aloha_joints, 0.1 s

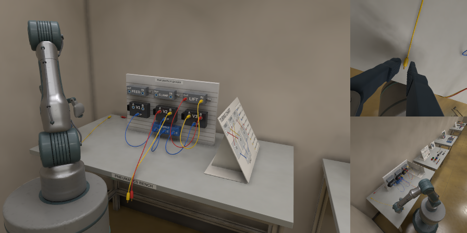R joints -54 21 118 -20 53 -135, 328 296 74, 12 -30 -95, 37 -87 33, 20. Torso joints 75. Base. Camera -523 -722 593, 85 43 -31, 46 -89 3
[-0.945, 0.360, 2.067, -0.352, 0.924, -2.357, 0.22, 0.075, 0.000, 0.000, 0.000]

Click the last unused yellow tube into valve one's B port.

[-0.941, 0.381, 2.087, -0.369, 0.881, -2.360, 0.22, 0.075, 0.000, 0.000, 0.000]
